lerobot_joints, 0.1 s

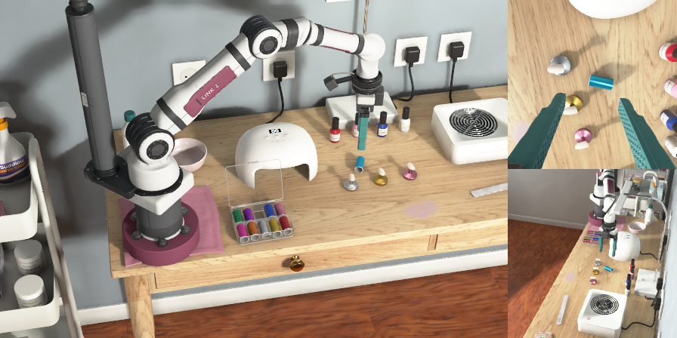R joints 29 51 66 -22 74 11, 449 -248 871, -1 -1 -100, 86 50 -1, 60. Camera -964 -952 2119, 61 44 -65, 58 -82 -1
{"j1.pos": 28.6, "j2.pos": 51.0, "j3.pos": 66.2, "j4.pos": -21.6, "j5.pos": 74.5, "j6.pos": 10.7, "grip.pos": 75}

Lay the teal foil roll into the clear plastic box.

{"j1.pos": 27.8, "j2.pos": 54.2, "j3.pos": 65.4, "j4.pos": -19.6, "j5.pos": 70.5, "j6.pos": 18.1, "grip.pos": 75}
